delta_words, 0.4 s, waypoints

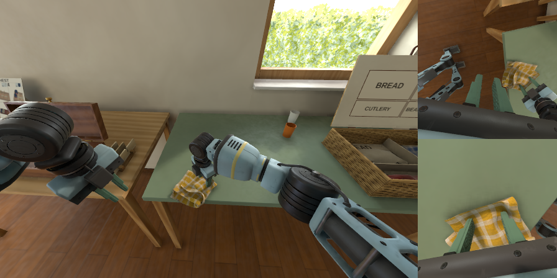R -19 525 365, 1 100 3, 58 2 -81, 49. L -234 332 193, 15 98 9, 45 -15 88, 20. Base. Head 3 39. Camera 540, 0 63 78, 100 0 0

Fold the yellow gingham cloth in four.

R right 7 down 2 near 9 tipnear 1 cw 10 open 1 L right 0 B500500500
